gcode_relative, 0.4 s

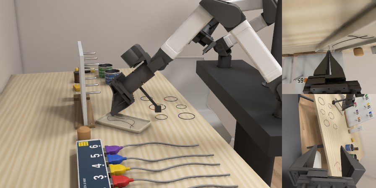R 216 -222 171, 59 51 -63, 79 -20 58, 75. L 590 156 26, 78 4 -62, -4 100 0, 1. Camera 583 1233 476, -7 -94 -33, -100 8 0

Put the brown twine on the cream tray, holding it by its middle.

T2 G91 G1 X-0.4 Y0.2 Z-1.8 A0.0 B0.0 C0.0 S0.9
